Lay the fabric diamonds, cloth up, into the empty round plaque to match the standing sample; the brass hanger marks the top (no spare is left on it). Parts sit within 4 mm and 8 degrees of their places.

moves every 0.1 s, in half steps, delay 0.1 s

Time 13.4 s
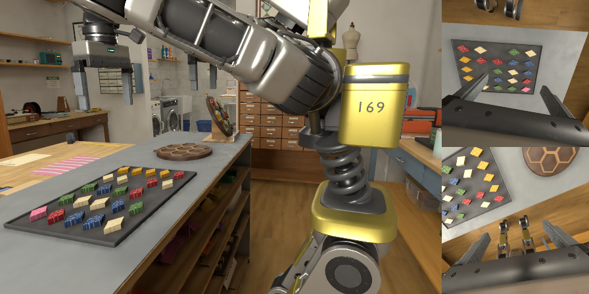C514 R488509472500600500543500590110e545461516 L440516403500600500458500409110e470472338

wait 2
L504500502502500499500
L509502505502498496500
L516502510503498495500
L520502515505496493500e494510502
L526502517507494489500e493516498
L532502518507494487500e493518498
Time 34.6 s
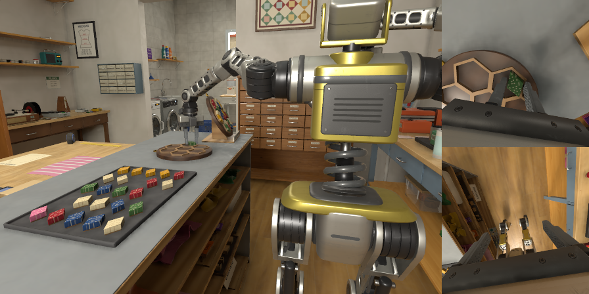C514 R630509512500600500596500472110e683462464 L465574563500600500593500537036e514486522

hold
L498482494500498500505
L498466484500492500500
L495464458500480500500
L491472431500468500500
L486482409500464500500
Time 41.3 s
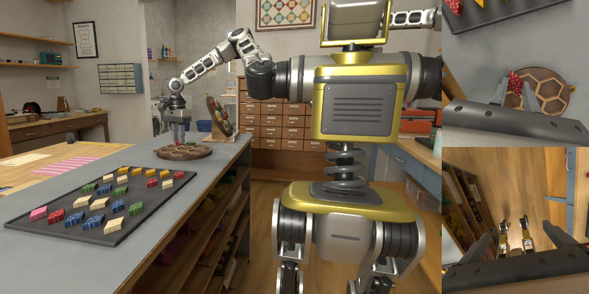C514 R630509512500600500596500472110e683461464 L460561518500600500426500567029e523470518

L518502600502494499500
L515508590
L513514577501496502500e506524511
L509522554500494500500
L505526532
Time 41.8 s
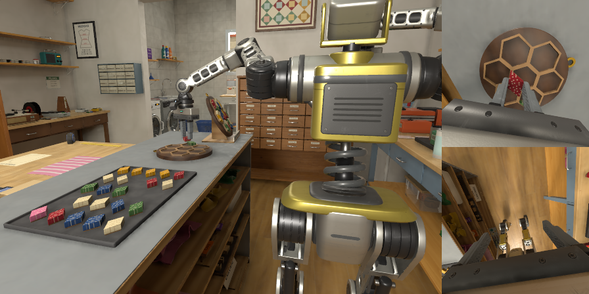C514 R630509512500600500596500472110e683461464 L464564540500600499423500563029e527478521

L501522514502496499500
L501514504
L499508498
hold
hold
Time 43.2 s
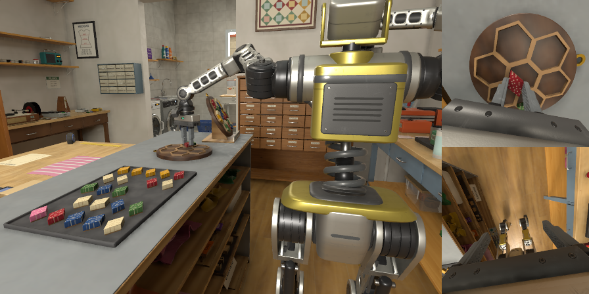C514 R630509512500600500596500472110e683461464 L464571542501600500422500562029e525482523

L500514500
L500510500
L503506500501500502510
L503502500501502502507
hold
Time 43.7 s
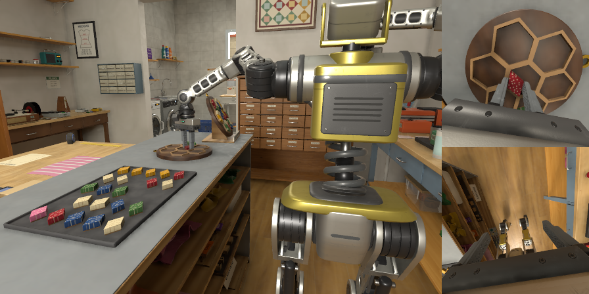C514 R630509512500600500596500472110e683461464 L464573542500600501422499562036e525484523

L500500500
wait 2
L499482493500498500505
L498466484500494500500
L496464457500490500500
L494472431500484500500
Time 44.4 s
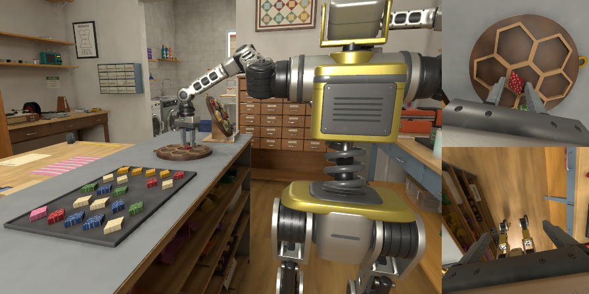C514 R630509512500600500596500472110e683461464 L464569539500600501420499561041e526480522

L491482408500482500500
L489490396499482498500
L490494391499482498500e475470484
L490496391498482501500e468472482
L491496389498482501500
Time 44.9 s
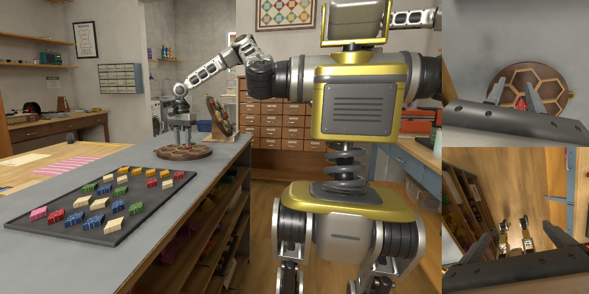C514 R630509512500600500596500472110e683462464 L461565513500600501412500547041e521471518

L490496391499482498500
L490498391499482498500
L490498391498482501500
L490496391498482501500
L490496391500482500500
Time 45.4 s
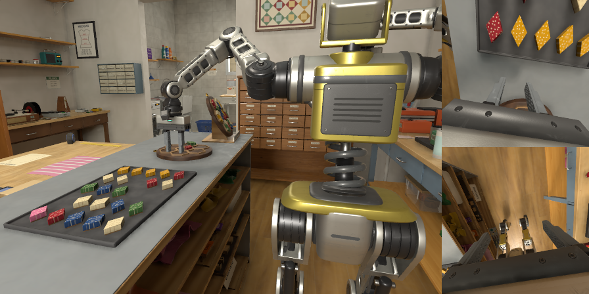C514 R630509512500600500596500472110e683462464 L458564484500600500405499531041e508468513

L490498391500482500500
L490498391500482500500
L490498391499482498500
L490498391497482500500
L488496392498482501500
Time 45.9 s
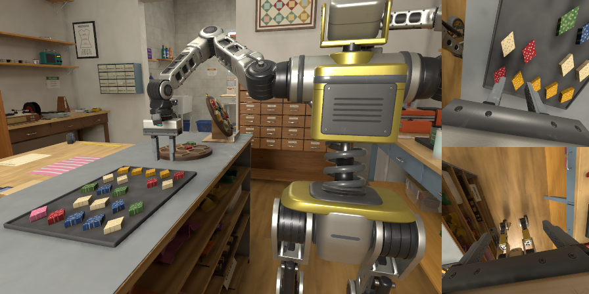C514 R630509512500600500596500472110e683462464 L455563454500600501401500515041e488471503

L490496391500482500500
L490498391500484500500
L490498391500484500500
L490500391498482501500
L489502393498482501500
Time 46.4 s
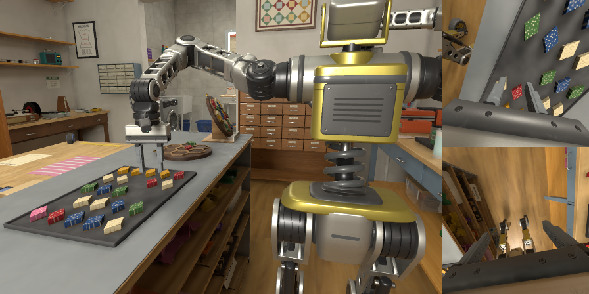C514 R630509512500600500596500472110e683462464 L452563425500600501400500499041e469483487

L490508403500482500500
L492514419500482500500
L495522443498482501500
L498528466498482501500
L499524483500486500500
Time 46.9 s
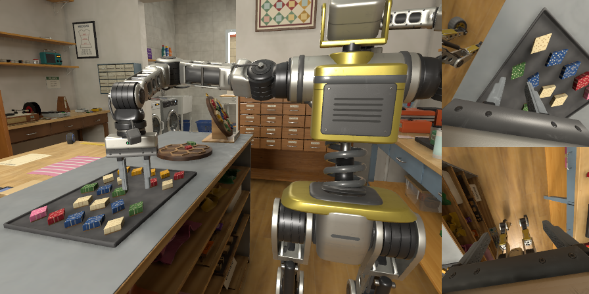C514 R630509512500600500596500472110e683462464 L450566404500600500402500482041e460497473

L499516496500492500500
L500508500
hold
hold
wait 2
L500514500500498500500
